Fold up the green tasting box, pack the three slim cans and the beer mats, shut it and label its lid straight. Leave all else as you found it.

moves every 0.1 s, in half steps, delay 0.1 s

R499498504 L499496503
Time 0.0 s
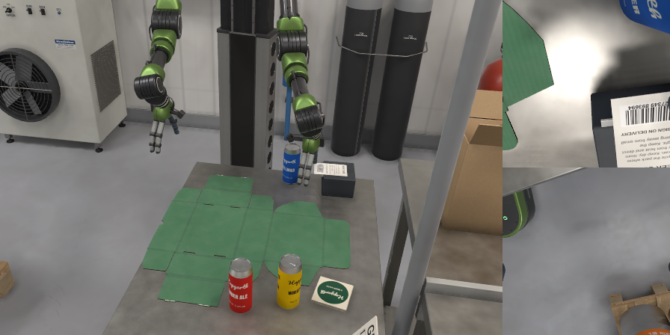C531 R427693620500600500463500407126t500425646i512574647m488574647e424609686 L552707594500600500537500593126t500575645i512426647m488426647e536619657

R497502505497496499500 L489484499491502503500
R497504505 L473464496476502510500
L463448496465504514500
R497498505498500501500 L470456499470504512500
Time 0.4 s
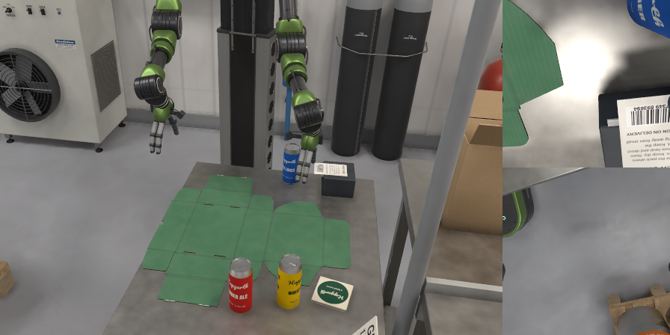C531 R427694620500600499465500406126t500425646i512574647m488574647e424610686 L549704592497600492537509592126t500575645i512426647m488426647e535622662

L484474501
R499498504
hold
hold
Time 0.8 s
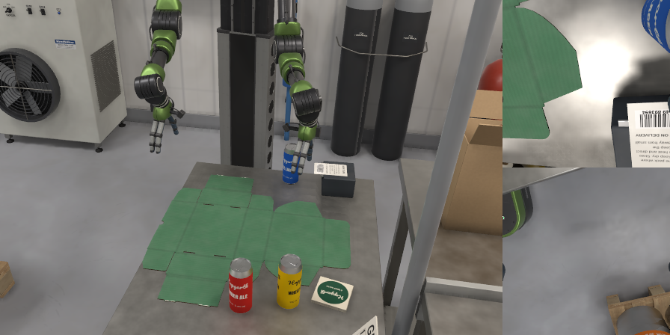C531 R426693620500600499465499406126t500425646i512574647m488574647e424610687 L546700592493598482538519590126t500575645i512426647m488426647e534627671

hold
hold
L498496507
L498496507
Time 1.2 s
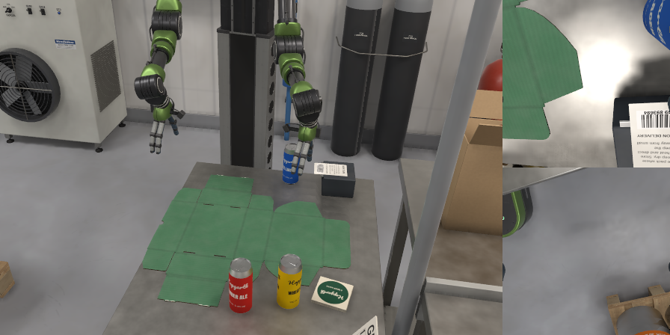C531 R427694620500600499465499406126t500425646i512574647m488574647e424611687 L546700592492598482538519590126t500575645i512426647m488426647e534627671

L498496507
hold
hold
hold
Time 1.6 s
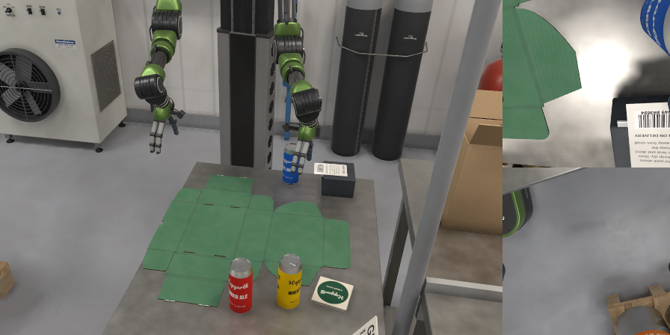C531 R427694620500600499465499406126t500425646i512574647m488574647e424610687 L546699592492598482538519590126t500575645i512426647m488426647e534627672

R488526502478484492500 L458490487493534504500
R474554504458468487500 L414484476485568507500
R465568520448454484500 L374482483480592509500
R465558533449448485500 L361486506477594512500
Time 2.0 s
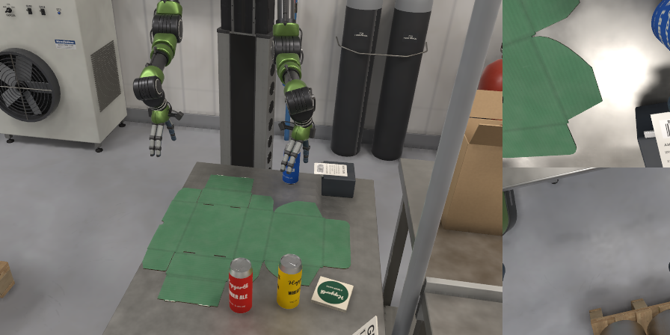C531 R424701620508598481479483404126t500425646i512574647m488574647e423618697 L534698589483596480564526572126t500575645i512426647m488426647e531628674

R468544551453446491500 L362494542480588515500
R475534565456444494500 L372500572482580516500
R480522578461440498500 L391502602486572515500
R484514590465438501500 L410504621489566512500
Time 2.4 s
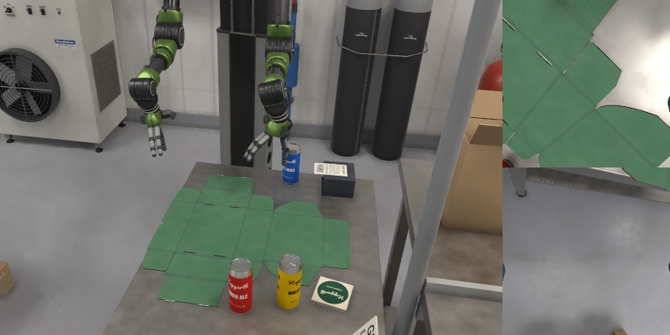C531 R419708629523589461510457410126t500425646i512574647m488574647e422630718 L510697599465592483587539529126t500575645i512426647m488426647e527633689

R485506600468438506500 L427504636493558511500
R488498609472438509500 L438504643493554511500
R491490617475436513500 L446504647495552510500
R493482625479436513500 L450504647495552510500
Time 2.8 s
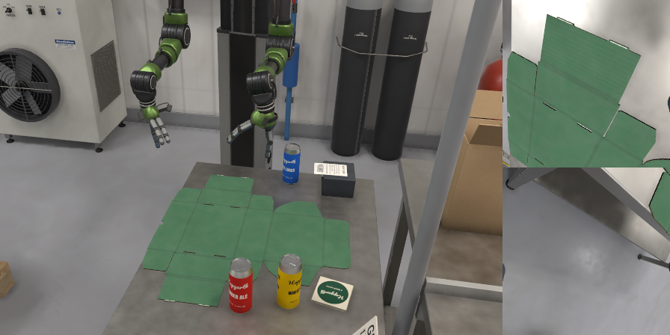C531 R417708645535583456539445427126t500425646i512574647m488574647e424634736 L499698621456589491590544499126t500575645i512426647m488426647e529635706

R493476631482436516500 L453504649495552510500
R494470635485436520500 L455504644495550510500
R496462639489434523500 L465502615496542508500
R496458632491438524500 L476500580498530507500
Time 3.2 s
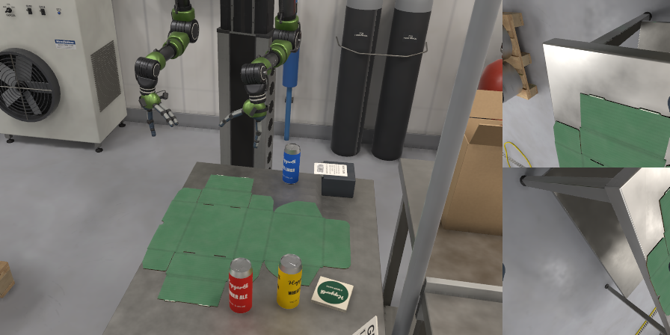C531 R416703671543583464572445459126t500425646i512574647m488574647e432634765 L490699649451587505581548468126t500575645i512426647m488426647e540632730

R497468594496456518500 L487500542
hold
hold
hold
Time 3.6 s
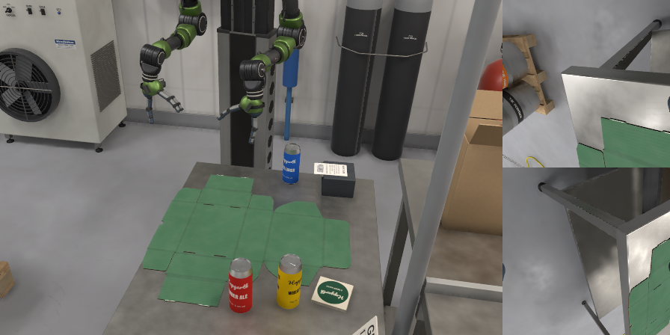C531 R415699684542586471583451475126t500425646i512574647m488574647e437631775 L488699655449586508578550462126t500575645i512426647m488426647e542632732

L500500500500500500500
hold
B501497503
B502492509
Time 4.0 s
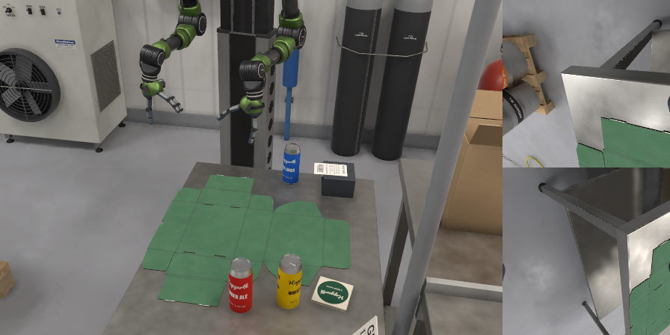C531 R415699683542586471583451475126t500425646i512574647m488574647e437631775 L488699654449586508578550462126t500575645i512426647m488426647e542631733

B504485516
B506479522
B509473529
B511468535
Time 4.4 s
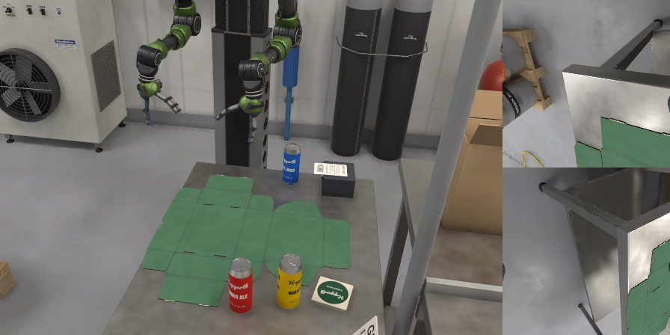C531 R412699680543586473584451479126t500425646i512574647m488574647e430631773 L486699655449586505580550466126t500575645i512426647m488426647e537631735

L497500499 B512463541
B514458546
B516453552
B518449557
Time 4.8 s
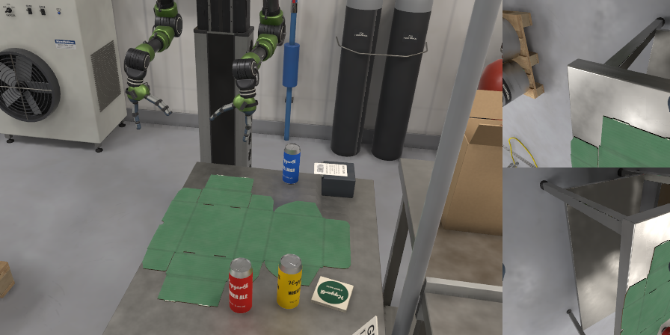C531 R403699671547586480587451491126t500425646i512574647m488574647e406631765 L480699657449586498584550478126t500575645i512426647m488426647e517632744

B519445561
B521442565
B522438569
B523435572
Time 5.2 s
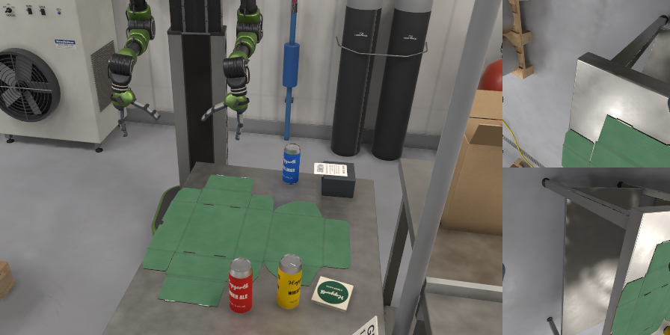C531 R394699658550586487587451506126t500425646i512574647m488574647e385631754 L472699657450586489586550492126t500575645i512426647m488426647e499632749

B524433575
B526432577
B526430578
B526429579
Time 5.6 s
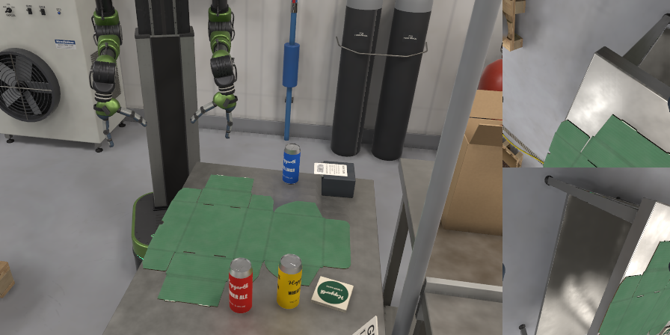C531 R385699637551586500583451527126t500425646i512574647m488574647e350631724 L461699656454586477586550514126t500575645i512426647m488426647e460631750

B526429580
B527429580
B526430579
B525431577
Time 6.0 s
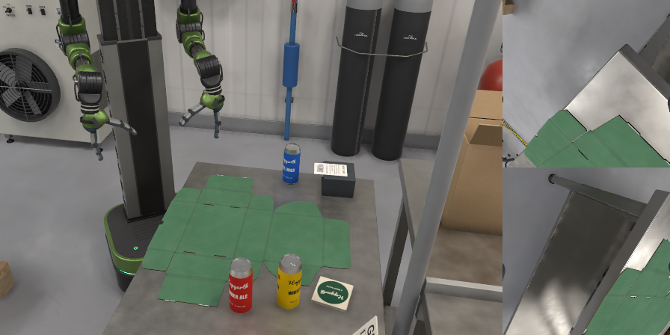C531 R381699616550586512574450546126t500425646i512574647m488574647e327631693 L451699652461586467580550534126t500575645i512426647m488426647e429631744

B524433575
B524434573
B523437570
B521440567
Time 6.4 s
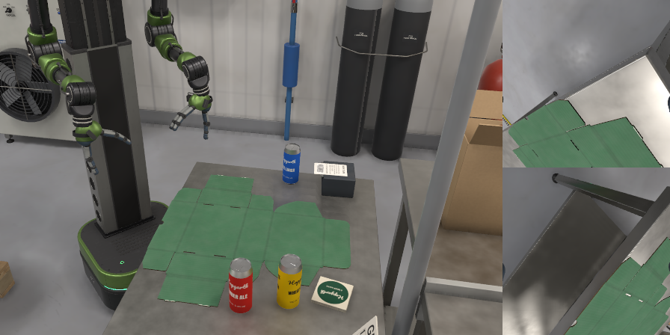C531 R383699596546586523562450560126t500425646i512574647m488574647e313631659 L443699646469586459571550550126t500575645i512426647m488426647e401631731

B520444563
B518447559
B517452554
B515456548
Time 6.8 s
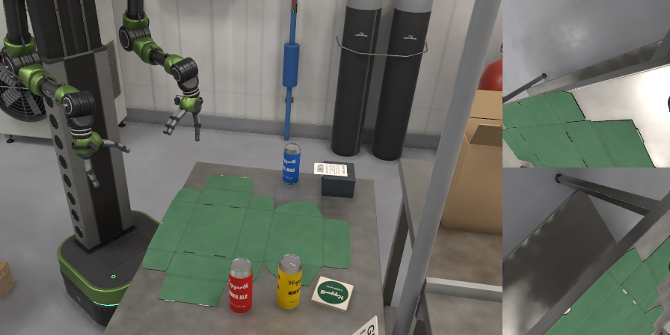C531 R387699582542586530552450569126t500425646i512574647m488574647e309631637 L438699641476586455562549561126t500575645i512426647m488426647e386631720

B513461543
B511466537
B509472531
B507478525
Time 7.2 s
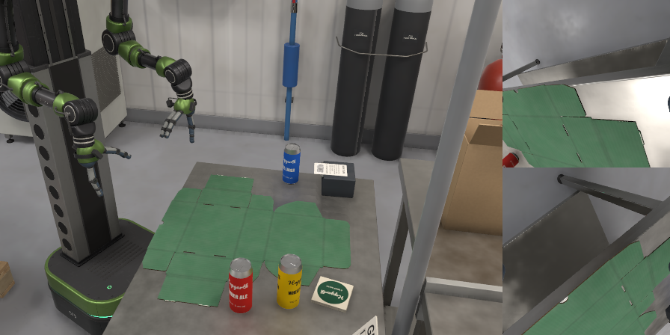C531 R391699571538586535543450575126t500425646i512574647m488574647e307631615 L435699636481586452554549568126t500575645i512426647m488426647e373631708

B505484518
B503490512
R499498504 B501495505
B503495504
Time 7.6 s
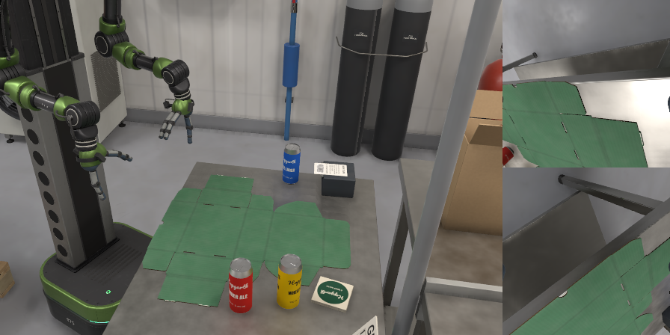C531 R393699568536586537540450577126t500425646i512574647m488574647e307631605 L435699634483586452551549570126t500575645i512426647m488426647e367631702

B508488509
B515478517
B521469523
B527461529
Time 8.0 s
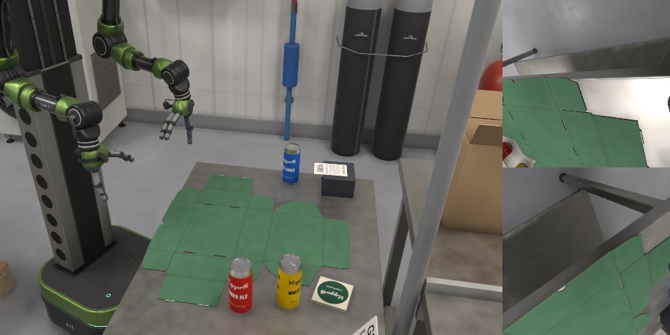C531 R397698562535586537536451579126t500425646i512574647m488574647e309631595 L435699630486586450548550572126t500575645i512426647m488426647e365631693

B532454534
B536449539
B538447541
B539446543
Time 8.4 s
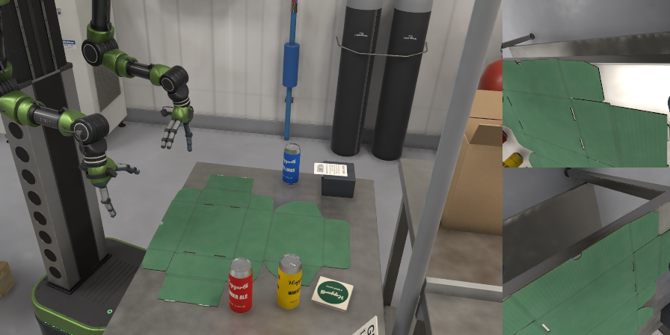C531 R407699544531586541529450582126t500425646i512574647m488574647e315631574 L438699616490586450541550577126t500575645i512426647m488426647e363632677

B540446543
B539446542
B536449539
B532454536
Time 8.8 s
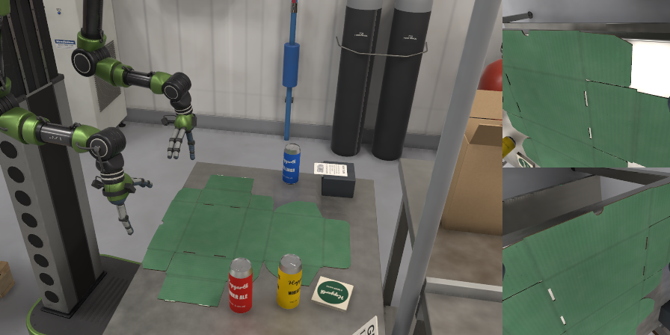C531 R422699525525586545518450585126t500425646i512574647m488574647e327631543 L445699600497586449531550581126t500575645i512426647m488426647e362631651

B528460531
B523467525
B517476519
B510486512
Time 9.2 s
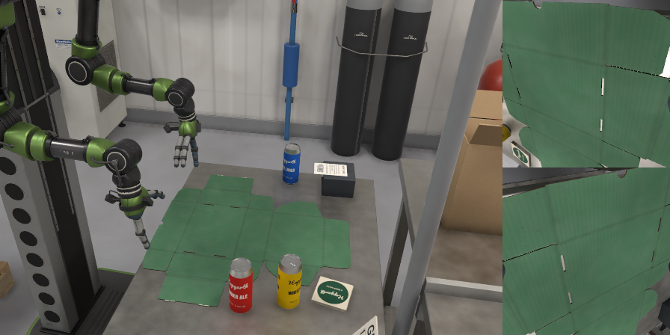C531 R434699512521586547511450586126t500425646i512574647m488574647e339631521 L450699589501586449524549584126t500575645i512426647m488426647e363631631

hold
hold
hold
hold
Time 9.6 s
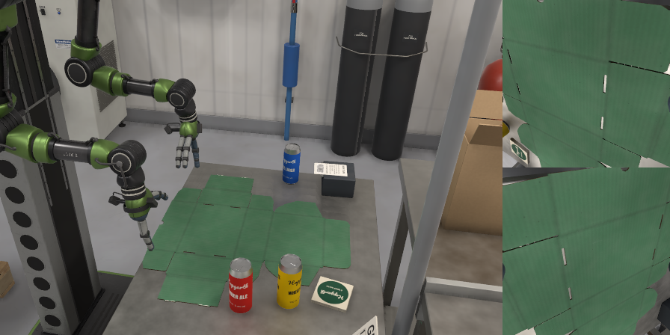C531 R435699512521586547510451586126t500425646i512574647m488574647e341631516 L450699589502586449523550584126t500575645i512426647m488426647e364631628

hold
hold
hold
hold
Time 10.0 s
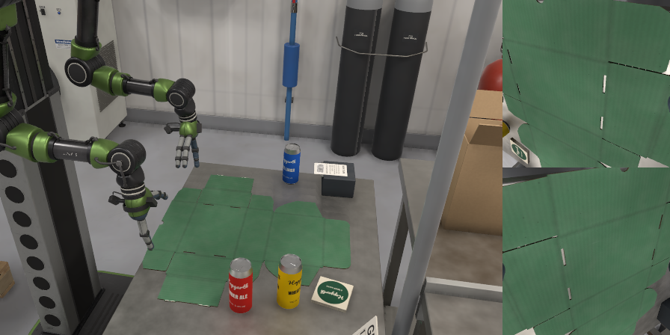C531 R436699512521586547510450586126t500425646i512574647m488574647e342631516 L451699589502586449523550584126t500575645i512426647m488426647e364632628

hold
hold
R498504501 L498504501
R500518500e500518500 L500518500e500518500
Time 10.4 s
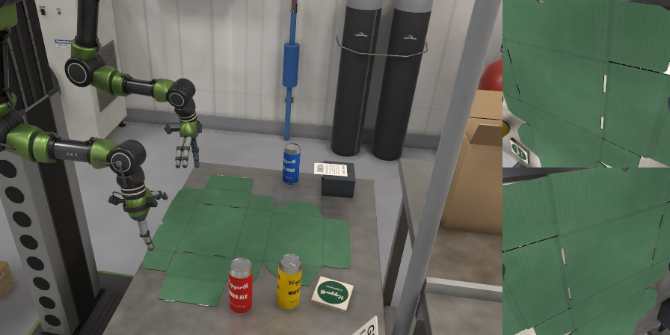C531 R436699512521586547510451586126t500425646i512574647m488574647e342631516 L451699589502586449523550584126t500575645i512426647m488426647e364632627

R500536500e500536500 L500536500e500536500
R500554500e500550500 L500552500e500550500
R498560501e500552500 L498560501e500552500
R498558501e500552500 L498558501e500552500
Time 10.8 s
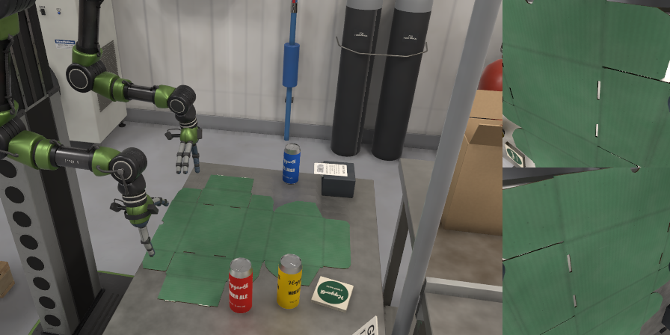C531 R436707512521586547510450586126t500425646i512574647m488574647e342639516 L451707589502586449523550584126t500575645i512426647m488426647e364639627

R498550501e500552500 L498552501e500552500
R498538501e498552501 L498540501e498552501
R498522501e498536501 Le498536501
hold
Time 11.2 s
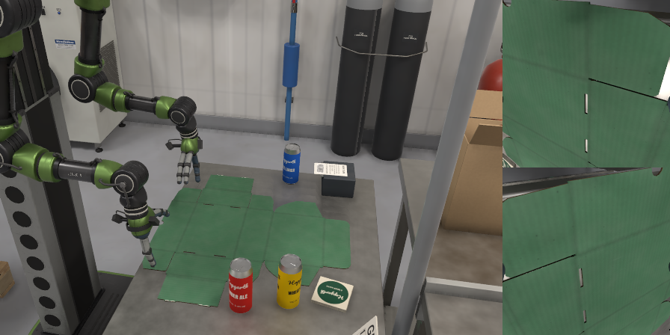C531 R436715512521586547510451586126t500425646i512574647m488574647e342647516 L451715589502586449523550584126t500575645i512426647m488426647e364648627

hold
hold
hold
R500506494500496500500 L489506493499496498500
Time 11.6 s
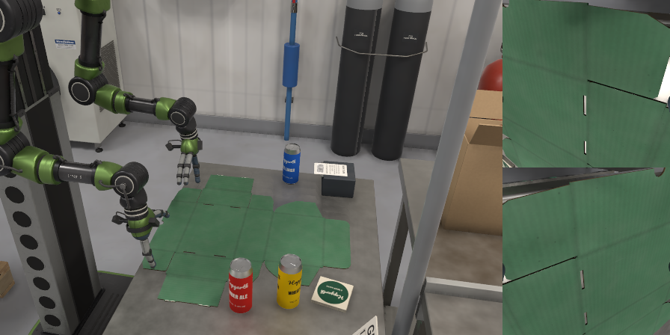C531 R436715512521586547510450586126t500425646i512574647m488574647e342648516 L451715589502586449523550584126t500575645i512426647m488426647e364648627

R499514490499494498500 L478512486499494498500
R498524494 L478522484
R497528505 L487528485
R501522523 L492522475
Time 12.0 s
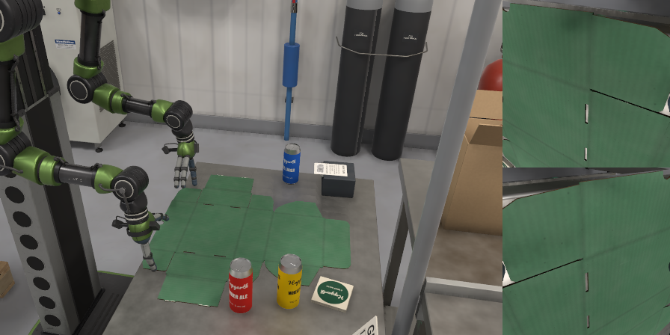C531 R436718511520586547507451587126t500425646i512574647m488574647e342648517 L448718586504586449521550584126t500575645i512426647m488426647e362647630

R506510536 L492510465
R504498532504498501500 L494498468498500501500
R503486520 L496486480494500500500
R501466510508498499500t500504502 L499466490492500501500t500495502
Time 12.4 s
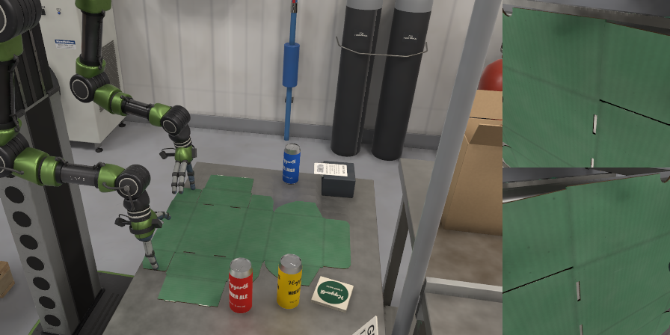C531 R436719515520586547507451587126t500421644i512574647m488574647e342648514 L447719582504586450521549585126t500580643i512426647m488426647e364647631

R501446510510500499500t500507503 L499446490490500501500t500493503
R500434519t500509504 L496432482t500491504
R501430527508500499500t500511505 L493428473492502501500t500489505
R504438537506498498500t500511505 L492438465t500488505
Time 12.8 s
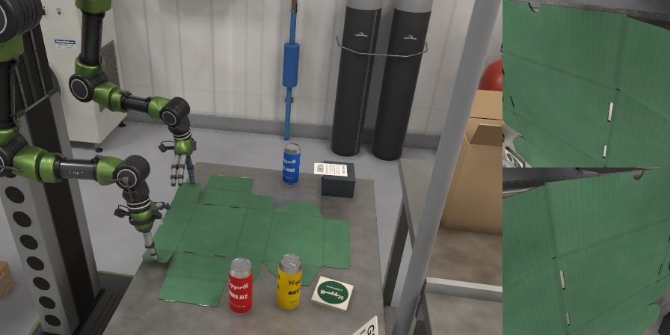C531 R437708518520584550507448585126t500420643i512574647m488574647e341648514 L447708580504584446521552583126t500581643i512426647m488426647e363647632

R504452539t500512505 L494452462494502502500t500488505
R504472530t500512505 L494472470t500488505
Lt500488505
Rt500511504 Lt500489505
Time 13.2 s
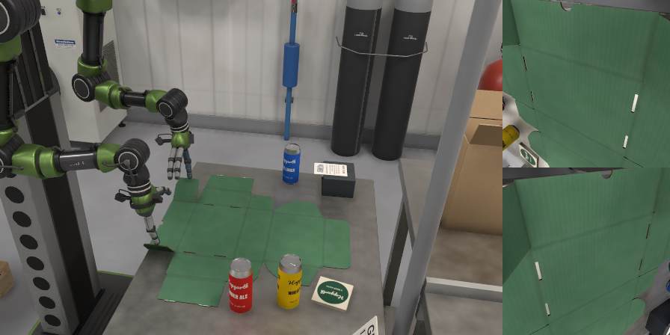C531 R437702522520584550506448585126t500424645i512574647m488574647e341648513 L446702575504584446521552583126t500577645i512426647m488426647e365647633

Lt500489504
hold
hold
hold
